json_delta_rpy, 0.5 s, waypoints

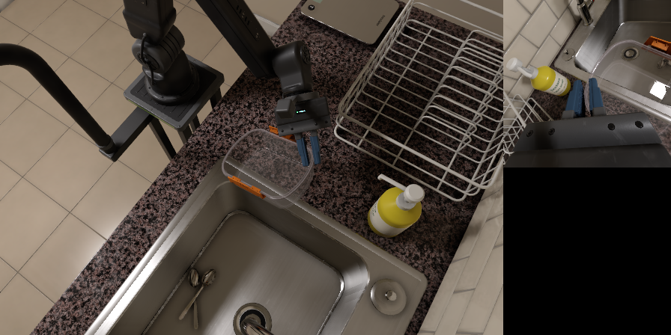R 417 -56 148, 63 -62 -47, -76 -60 -24, 10. Camera 509 -342 788, -25 30 -92, 83 56 -4

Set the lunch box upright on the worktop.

{"arm": {"position": {"x": -51.2, "y": 91.2, "z": -42.1}, "rotation": {"roll": 2.3, "pitch": 16.9, "yaw": 8.9}, "grip": 0.00}}
